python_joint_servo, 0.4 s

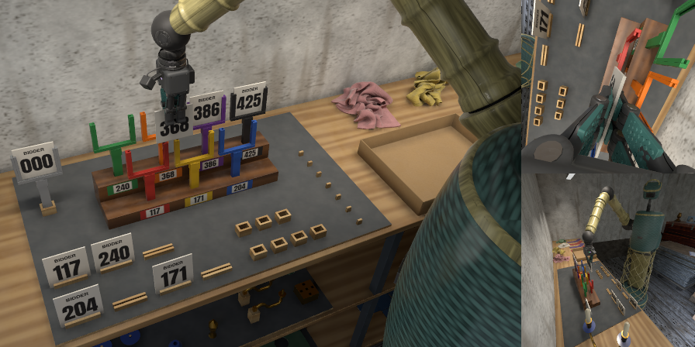R joints 130 9 9 86 -18 -46 133, 854 -230 326, 0 0 -100, 85 -52 0, 2. Torso joints 829. Base. Camera 152 632 1121, 35 -67 -66, -85 -52 8
arm.servo_j([2.274, 0.150, 0.160, 1.497, -0.310, -0.810, 2.325])
arm.gripper.move(0.002)
torso.move(0.829)
base.move(0.000, 0.000, 0.000)

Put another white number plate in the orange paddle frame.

arm.servo_j([2.221, 0.184, 0.179, 1.259, -0.312, -0.990, 2.254])
arm.gripper.move(0.000)
